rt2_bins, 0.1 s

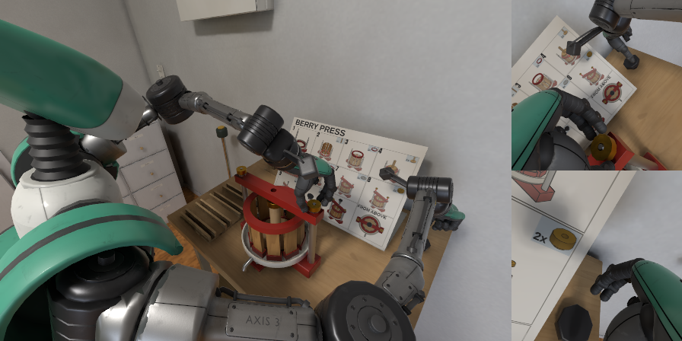R 708 -387 72, 0 0 -100, 98 -19 0, 60, tips 15 9 124, 24 84 125, 7 84 126, -10 41 66, -22 39 59. L 447 -225 234, 0 0 -100, -98 22 0, 31, tips 15 -24 124, 24 -70 125, 6 -70 125, -10 -40 66, -21 -39 59. Base. Camera 128 -460 580, 50 68 -54, 76 -64 -10

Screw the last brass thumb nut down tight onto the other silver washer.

0 128 128 128 128 128 128 94 128 128 128 128 128 128 128 128 128 128 128 128 128 128 128 129 128 128 128 128 128 193 127 126 128 128 130 128 128 130 128 128 128 128 128 128 128 128 128 128
